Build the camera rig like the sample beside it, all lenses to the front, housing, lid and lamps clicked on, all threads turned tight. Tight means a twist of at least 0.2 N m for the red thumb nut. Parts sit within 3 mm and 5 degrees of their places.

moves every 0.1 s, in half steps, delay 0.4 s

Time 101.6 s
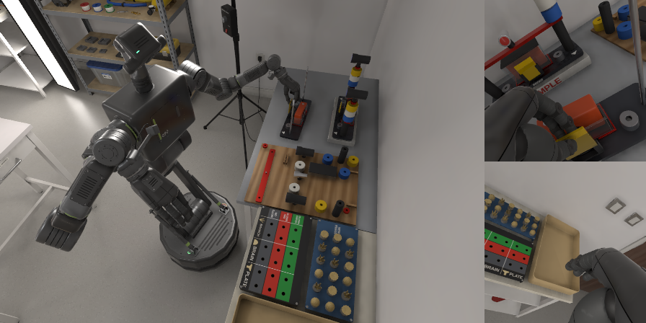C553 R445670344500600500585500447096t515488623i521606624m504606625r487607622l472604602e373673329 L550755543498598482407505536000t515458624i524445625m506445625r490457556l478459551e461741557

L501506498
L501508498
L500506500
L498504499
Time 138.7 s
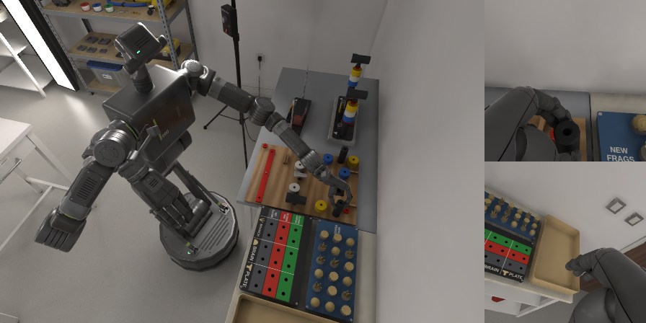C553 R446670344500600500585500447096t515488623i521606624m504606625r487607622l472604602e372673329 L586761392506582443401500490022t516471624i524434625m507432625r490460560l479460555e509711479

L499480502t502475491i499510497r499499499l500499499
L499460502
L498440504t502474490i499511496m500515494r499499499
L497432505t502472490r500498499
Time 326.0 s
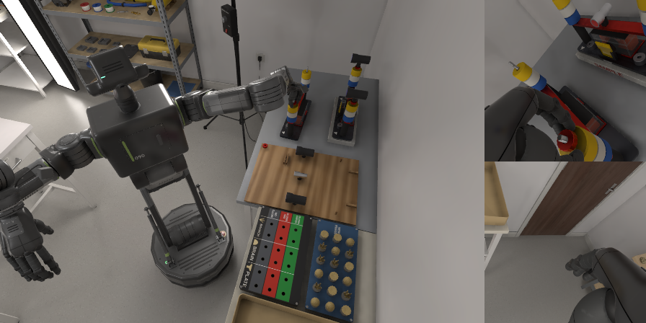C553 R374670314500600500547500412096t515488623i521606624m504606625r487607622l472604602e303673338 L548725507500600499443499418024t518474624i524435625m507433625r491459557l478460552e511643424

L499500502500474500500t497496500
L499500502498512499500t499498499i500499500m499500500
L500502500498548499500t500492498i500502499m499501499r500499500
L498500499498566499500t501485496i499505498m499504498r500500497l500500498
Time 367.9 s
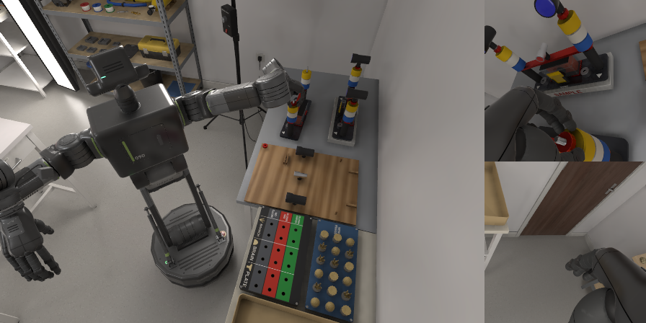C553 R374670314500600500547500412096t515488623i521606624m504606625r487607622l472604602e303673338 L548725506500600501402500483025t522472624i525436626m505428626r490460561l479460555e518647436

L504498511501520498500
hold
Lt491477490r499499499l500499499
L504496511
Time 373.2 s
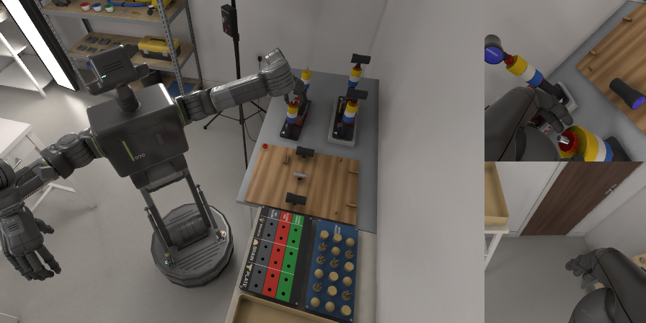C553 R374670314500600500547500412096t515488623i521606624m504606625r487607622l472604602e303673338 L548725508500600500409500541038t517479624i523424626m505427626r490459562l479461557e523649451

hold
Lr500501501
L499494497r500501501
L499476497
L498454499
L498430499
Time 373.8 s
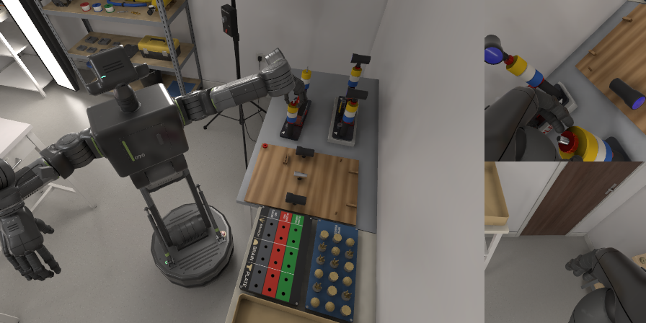C553 R374670314500600500547500412096t515488623i521606624m504606625r487607622l472604602e303673338 L548725507500600500409500541036t515479624i523428626m506428625r490459565l478461560e523649450

L499418497
L499424497
L498446499
L500470500
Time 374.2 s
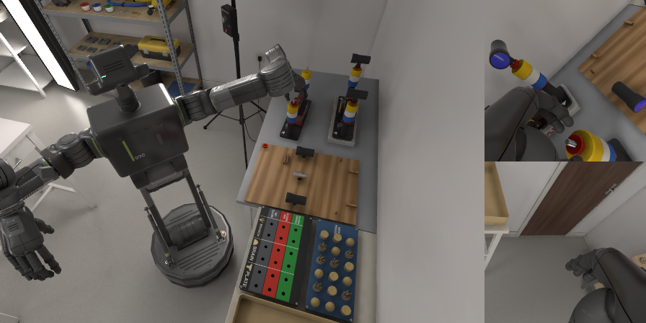C553 R374670314500600500547500412096t515488623i521606624m504606625r487607622l472604602e303673338 L548719507500600500409500541036t515479624i523428626m506428625r490460566l478461560e522648449

L500490500
hold
hold
hold
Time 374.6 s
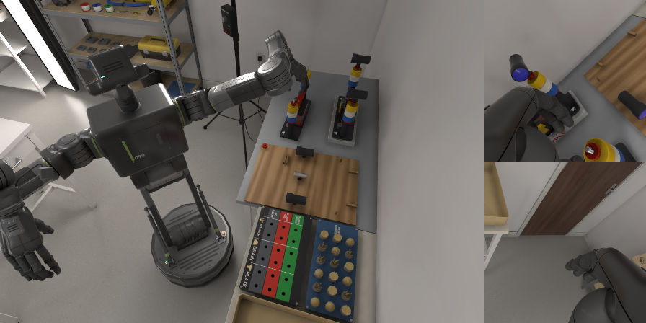C553 R374670314500600500547500412096t515488623i521606624m504606625r487607622l472604602e303673338 L548705507500600500409500541036t515479624i523428626m506428625r490460566l478461560e520645447

hold
B500500503
B500500513
B500500528
B500500543
B500499556
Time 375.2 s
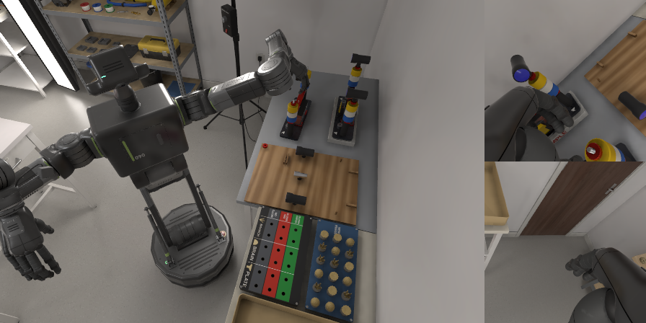C553 R374670314500600500547500412096t515488623i521606624m504606625r487607622l472604602e303673338 L548705507500600500409500541036t515479624i523428626m506428625r490460566l478461560e520644447

B501499565
B501499572
B501500575
B500500574
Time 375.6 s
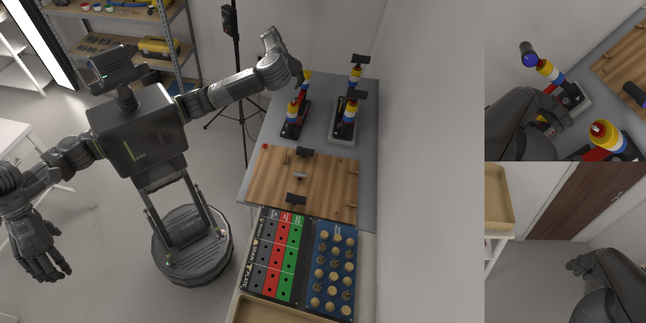C553 R383670313500600500553500415096t515488623i521606624m504606625r487607622l472604602e311673331 L542705518500600500406500534036t515479624i523428626m506428625r490460566l478461560e518644456

B500500571
B500500565
B500500556
B500499544
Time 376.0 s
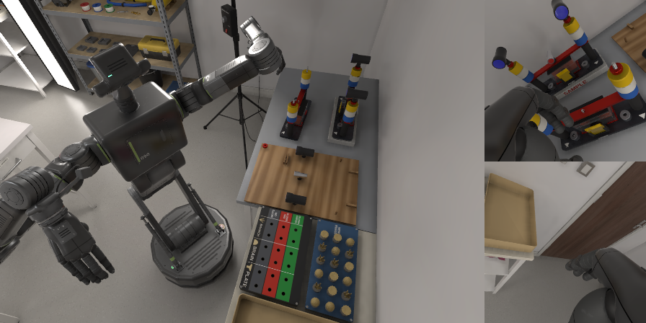C553 R408670312500600500569500428096t515488623i521606624m504606625r487607622l472604602e333673315 L522705545500600500401500515036t515479624i523428626m506428625r490460566l478461560e511644479

B500499531
B500500515
hold
L501498498
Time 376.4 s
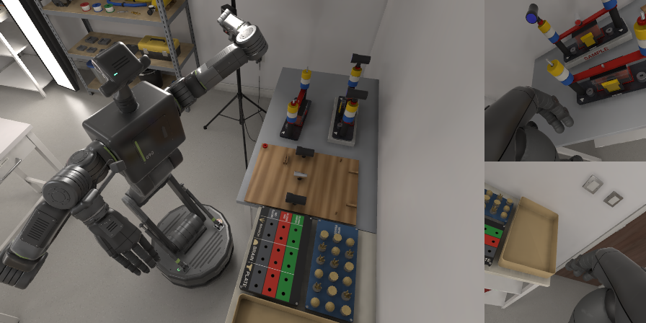C553 R431670316500600500582500443096t515488623i521606624m504606625r487607622l472604602e357673305 L498705567500600500400500496036t515479624i523428626m506428625r490460566l478461560e500644500

hold
hold
hold
L499478497
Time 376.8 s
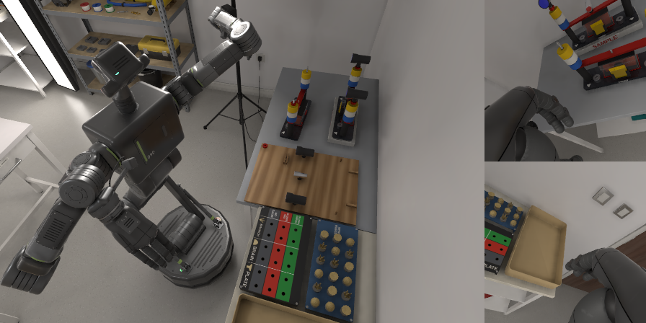C553 R437670318500600500585500447096t515488623i521606624m504606625r487607622l472604602e364673303 L490705573500600500401500490036t515479624i523428626m506428625r490460566l478461560e496644506

L501460494
L505466480500504500500
L511484461500508500500
L517512439500512500500
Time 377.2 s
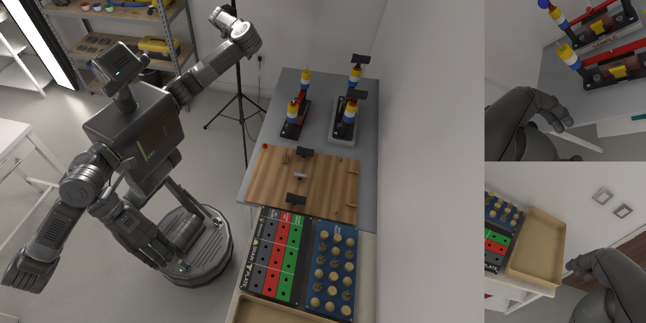C553 R437670318500600500585500447096t515488623i521606624m504606625r487607622l472604602e364673303 L490705573500600500401500490036t515479624i523428626m506428625r490460566l478461560e496644506

L523534422500516500500t500502500i500497500m500497500
L526550415500518500500t500503500
L526554412500518500500
L526558412500518500500
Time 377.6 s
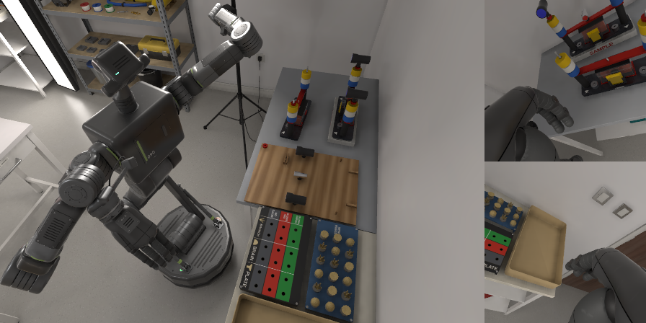C553 R437670318500600500585500447096t515488623i521606624m504606625r487607622l472604602e364673303 L492700567500600500400500494036t515479624i523428626m506428625r490460566l478461560e497642502

L526558412500520500500
L523558413498520499500
L523556413498518499500
L525556414500518500500
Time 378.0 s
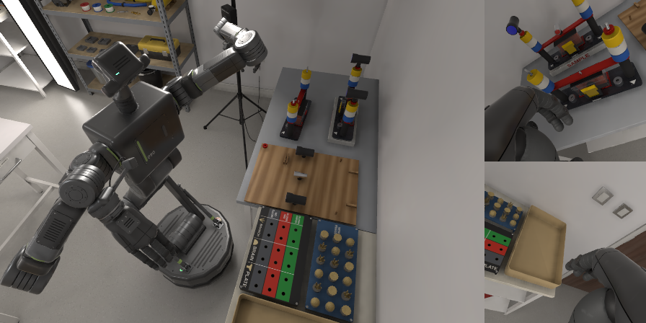C553 R437670318500600500585500447096t515488623i521606624m504606625r487607622l472604602e364673303 L497711550500600501400500506041t515481624i523425626m506425625r490460566l478461560e501644489

L526556412500518500500
L526558412500518500500
L526558412500518500500
L525558414500518500500e492518440
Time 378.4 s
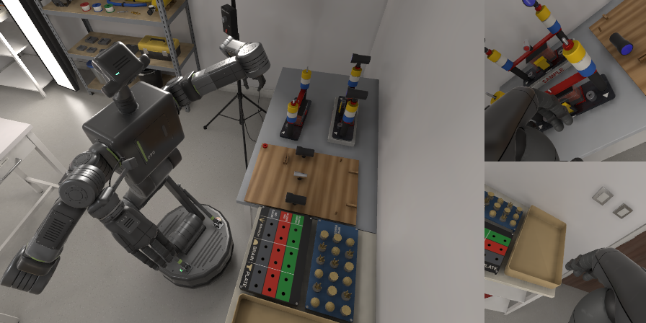C553 R437670318500600500585500447096t515488623i521606624m504606625r487607622l472604602e364673303 L502723531500600500402500520042t515482624i523425626m506425625r490460566l478461560e503647476

L523556413498518499500
L524556416498518499500
L523558418500518500500
L522564424500518500500
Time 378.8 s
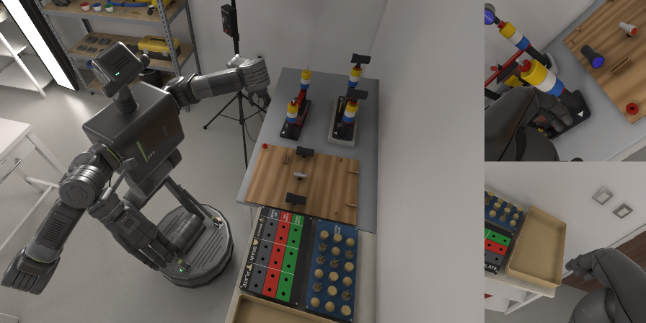C553 R437670318500600500585500447096t515488623i521606624m504606625r487607622l472604602e364673303 L508736513500600501406499533042t515482624i523425626m506425625r490460566l478461560e503652461

L519566434498514499500
L513566460498508499500
L505558485e510538503
L501536498500502500500
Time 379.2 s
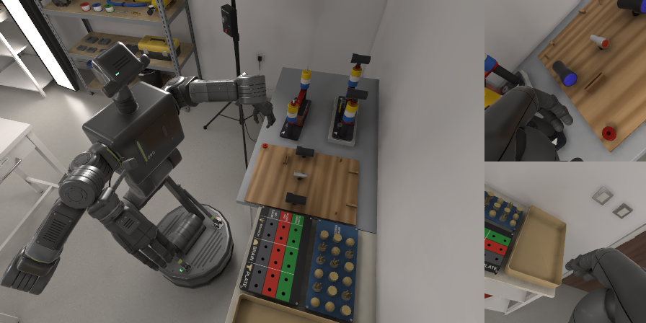C553 R437670318500600500585500447096t515488623i521606624m504606625r487607622l472604602e364673303 L513748495500600501411499545042t515482624i523425626m506425625r490460566l478461560e501657448

hold
hold
hold
hold
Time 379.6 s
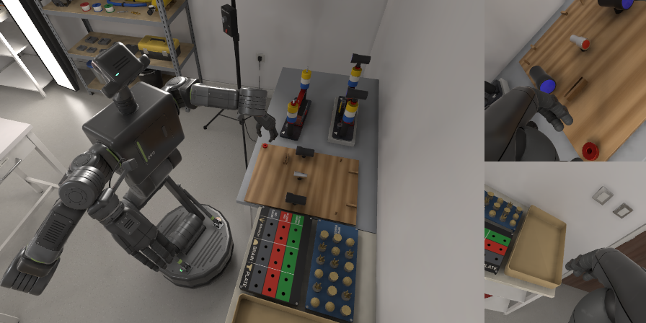C553 R437670318500600500585500447096t515488623i521606624m504606625r487607622l472604602e364673303 L515761487500600500413500550042t515482624i523425626m506425625r490460566l478461560e501666443

hold
L498500504
L497500505
hold
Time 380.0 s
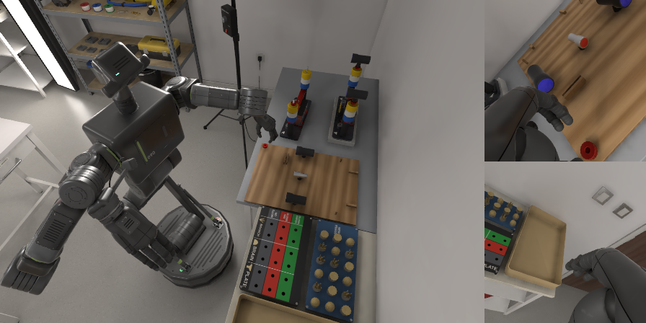C553 R437670318500600500585500447096t515488623i521606624m504606625r487607622l472604602e364673303 L515762487500600500413500550042t515482624i523425626m506425625r490460566l478461560e501667444

L498498504
hold
hold
L501510503
L501524503
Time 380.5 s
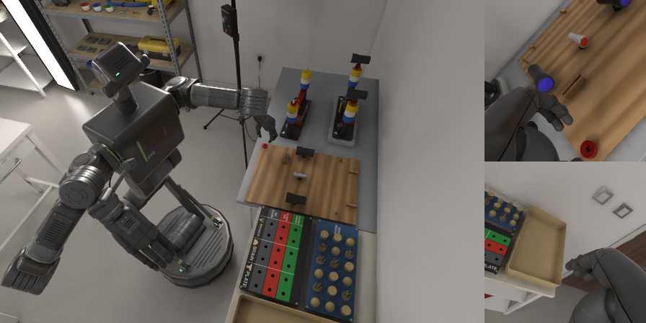C553 R437670318500600500585500447096t515488623i521606624m504606625r487607622l472604602e364673303 L515762488500600500413500550042t515482624i523425626m506425625r490460566l478461560e501668444

L501538503
L501546503
L501546503
L499540502e507532512
L497530501
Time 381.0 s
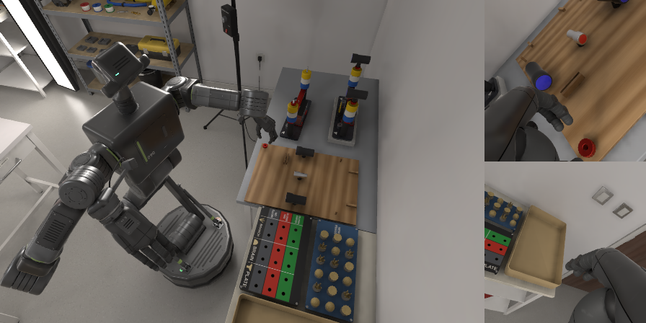C553 R437670318500600500585500447096t515488623i521606624m504606625r487607622l472604602e364673303 L515765488500600500413500550042t515482624i523425626m506425625r490460566l478461560e502670445

L499522502
L500512500
hold
hold
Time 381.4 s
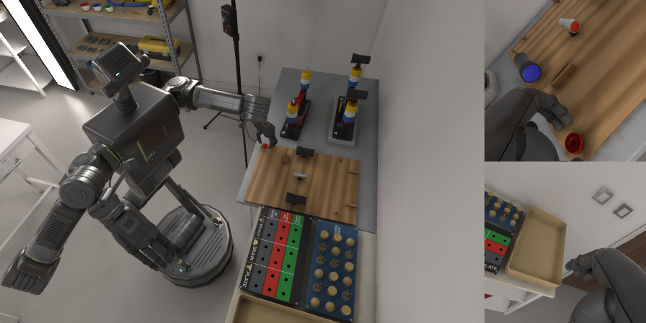C553 R437670318500600500585500447096t515488623i521606624m504606625r487607622l472604602e364673303 L516775488500600500413500550042t515482624i523425626m506425625r490460566l478461560e504677446

L499502502500500500500i501499500
hold
Lt500496500i501502500m500502500
Lt500494500i500504500m500505500
Li500505500
Lt500495500m500505500
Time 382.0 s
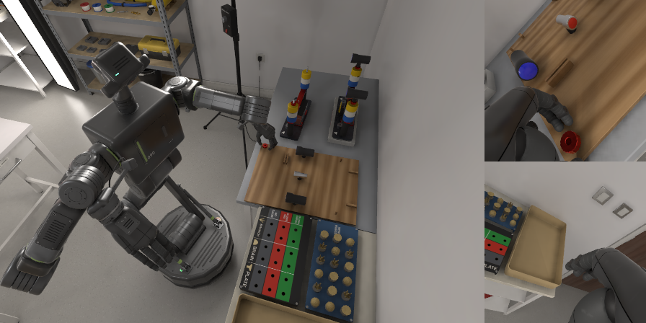C553 R437670318500600500585500447096t515488623i521606624m504606625r487607622l472604602e364673303 L516777488500600500413500550041t515482624i524426625m506425625r490460566l478461560e504680447

Lt500501500i500505500m500505500
Lt500501500i500505500
Li500505500m500505500
Li500506500m500505500
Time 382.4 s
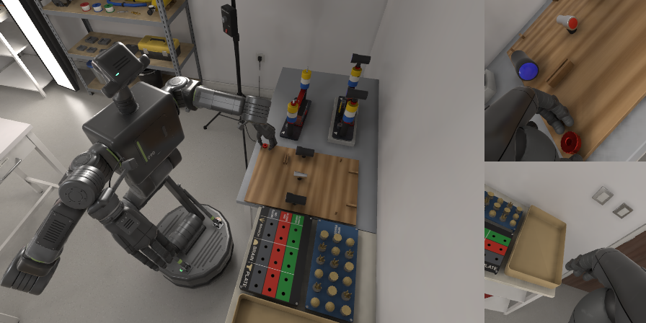C553 R437670318500600500585500447096t515488623i521606624m504606625r487607622l472604602e364673303 L516777488501600500413501550034t515477625i524428625m506430625r490460566l478461560e504680447

Li500506500m500505500
Li499507500m500505500
Li499508499m500505500
Li499509499m500505500
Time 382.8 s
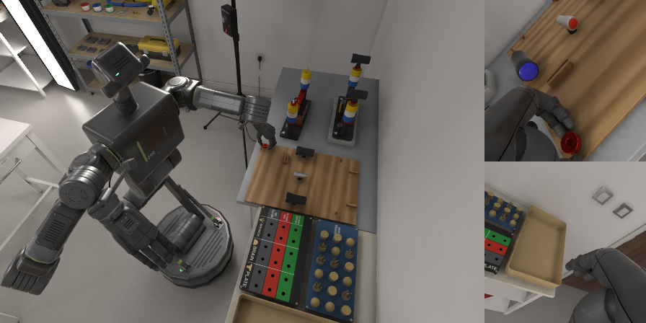C553 R437670318500600500585500447096t515488623i521606624m504606625r487607622l472604602e364673303 L516776488501600500413501550030t515478625i524431626m506436625r490460566l478461560e504680447

Li500508499m500505500
Li500506500m500499500
Li500506500
Li500506500
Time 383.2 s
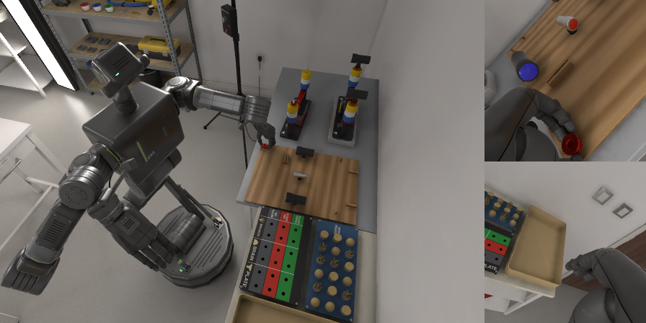C553 R437670318500600500585500447096t515488623i521606624m504606625r487607622l472604602e364673303 L516776488501600500413501550024t515478625i524437626m506442625r490460566l478461560e504680447

Lt501490499i499504499m500504499
Lt502479495i498508496m500509496r500500498l501500498
Lt503470491i497513494m499513494r500500497
Lt503470490i497516493m499513494l501500497
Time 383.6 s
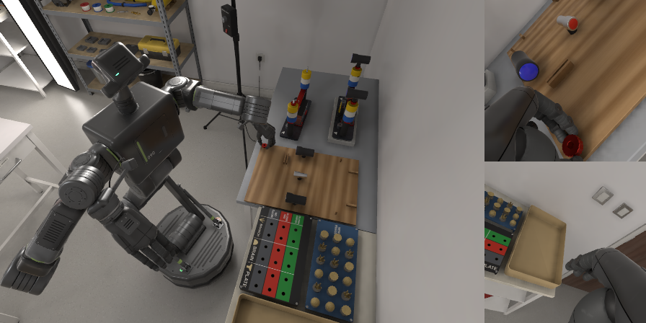C553 R437670318500600500585500447096t515488623i521606624m504606625r487607622l472604602e364673303 L516776488501600500413501550022t515479625i524443626m506442625r490460566l478461560e504679447

Lt503470490i496518493m499514494r500500497
Lm500513494r500500497l501500497
Li495516493m500509495
Li495518492m500508496r500500497l500500498
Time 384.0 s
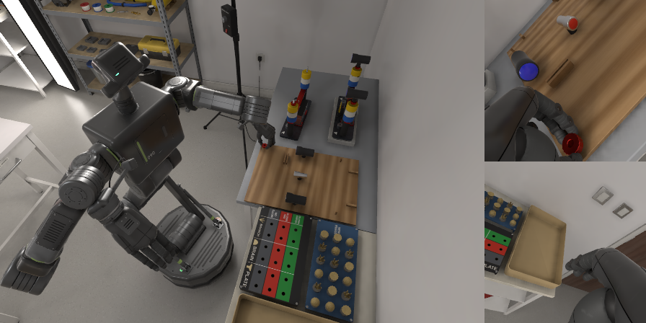C553 R437670318500600500585500447096t515488623i521606624m504606625r487607622l472604602e364673303 L516776488501600500413501550016t515475624i524443626m506445625r490460564l479461558e504680447

Li495519491l500500498
hold
Li495518492r500499498l500499498
Li495517493
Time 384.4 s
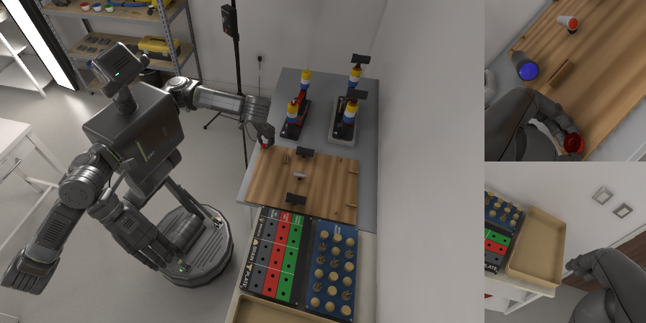C553 R437670318500600500585500447096t515488623i521606624m504606625r487607622l472604602e364673303 L516776488501600500413501550013t515474624i525443626m506449624r490460561l479461555e504679447

L495500502
L495480502t505471490i494517493r500499499l500499499
L497454501i493519492
L501424503500498500500t504479494i494516493m499505498r500499499l500499499e489436490
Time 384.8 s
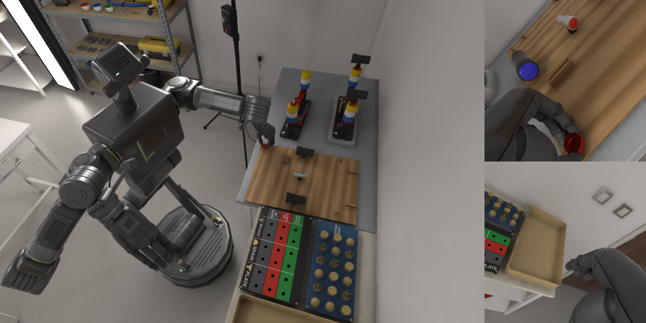C553 R437670318500600500585500447096t515488623i521606624m504606625r487607622l472604602e364673303 L516776488501600500413501550013t514474624i526443626m507448624r490460558l478460553e504680447

L504402506500496500500t503480494m499504498r500499499e483420489
L510392516500490500500e479412494
L514396525500484500500t503478494i496518493r499499499e476418495
L523402536500478500500t503476493i496519492m500506497e476428504
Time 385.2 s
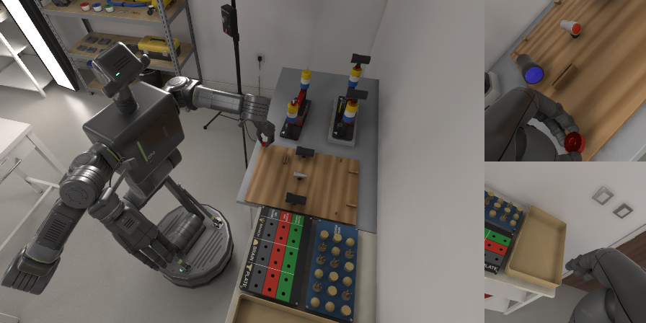C553 R437670318500600500585500447096t515488623i521606624m504606625r487607622l472604602e364673303 L516770488500600500413500550013t515474624i527443626m507448624r490459557l478459552e503676446

L526410542499474502500t502480494i496517493m500504498e476436504
L531414546499472502500r500499500e477442506
L531418546500472500500i495517493e478448505
L531418546500472500500t503480494
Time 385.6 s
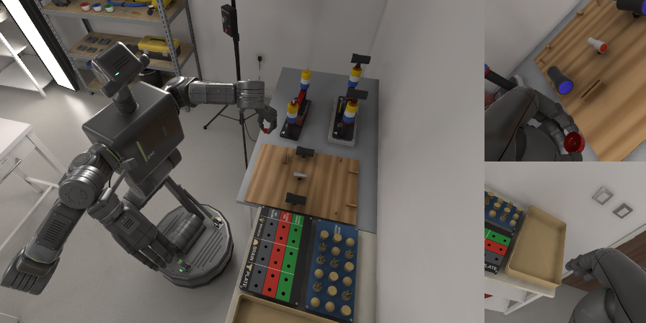C553 R437670318500600500585500447096t515488623i521606624m504606625r487607622l472604602e364673303 L518749492501600500409500542014t516474624i526442626m506448624r490458556l478458551e499659444

L531418546500470500500
L532422547500468500500
L533426550501468498500
L536438554501466498500
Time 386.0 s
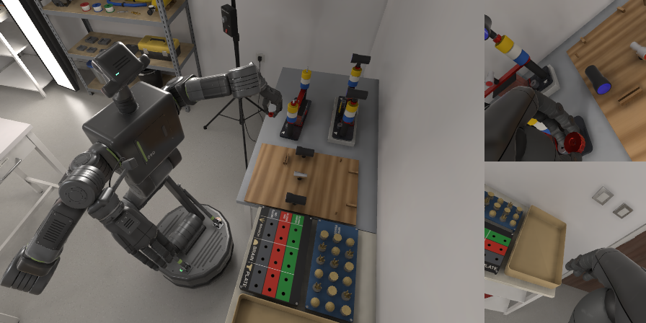C553 R437670318500600500585500447096t515488623i521606624m504606625r487607622l472604602e364673303 L524731501500600500403500523014t515474624i526443626m506448624r490457556l478458551e494646445

L540450560500462500500e502494514
L542468563500460500500e511504519
L543480566500458500500e519514520
L543490566500458500500t504478494i494519492e525524521
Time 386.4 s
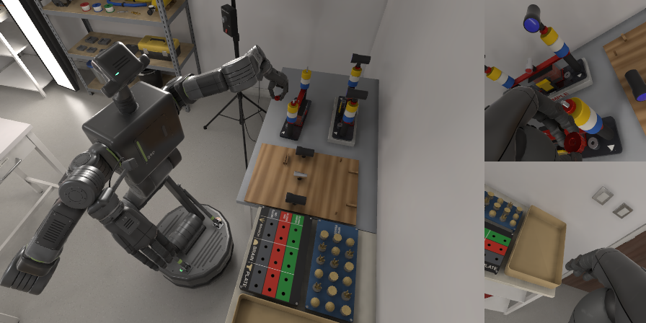C553 R437670318500600500585500447096t515488623i521606624m504606625r487607622l472604602e364673303 L531715511501600500400501500014t515474624i526442626m506448624r490457556l478458551e491640446

L545494567502458501500t504475492i494520491m500505497e529530523
L543498566502456501500t504473491i495521490m500506497e530534526
L543498566501456498500t502471490i497522490
L544498564501456498500t501471490m499503499
